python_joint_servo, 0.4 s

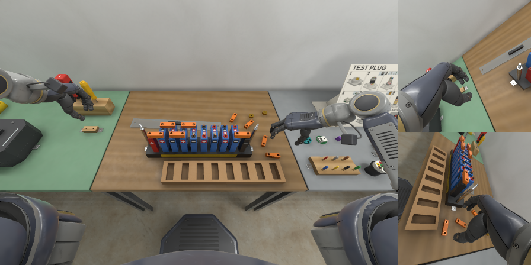R joints 82 67 -76 93 98 -84 -58, 420 -332 147, 0 0 -100, 42 91 0, 74, tips 15 2 125, 24 91 126, 6 91 125, -10 40 66, -22 39 60. L joints 90 95 -77 107 87 -66 20, 450 381 263, 0 0 -100, -100 0 0, 29, tips 14 -25 124, 24 -69 125, 6 -69 125, -10 -40 66, -21 -39 60. Torso joints 576. Base. Head 0 54. Camera 105 0 627, 58 0 -81, 0 -100 0
right.servo_j([1.439, 1.165, -1.327, 1.626, 1.718, -1.473, -1.017])
right.gripper.move(0.074)
right.move_thumb(0.015, 0.002, 0.125)
right.move_index(0.024, 0.091, 0.126)
right.move_middle(0.006, 0.091, 0.125)
right.move_ring(-0.010, 0.040, 0.066)
right.move_little(-0.022, 0.039, 0.060)
left.servo_j([1.569, 1.658, -1.348, 1.869, 1.510, -1.146, 0.352])
left.gripper.move(0.029)
left.move_thumb(0.014, -0.025, 0.124)
left.move_index(0.024, -0.069, 0.125)
left.move_middle(0.006, -0.069, 0.125)
left.move_ring(-0.010, -0.040, 0.066)
left.move_little(-0.021, -0.039, 0.060)
torso.move(0.576)
base.move(0.000, 0.000, 0.000)
head.move(-0.001, 0.949)

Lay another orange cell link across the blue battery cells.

right.servo_j([1.364, 1.082, -1.428, 1.419, 1.699, -1.517, -1.423])
right.move_index(0.024, 0.091, 0.125)
right.move_little(-0.021, 0.039, 0.060)
left.servo_j([1.570, 1.657, -1.347, 1.870, 1.510, -1.146, 0.352])
left.move_thumb(0.015, -0.024, 0.124)
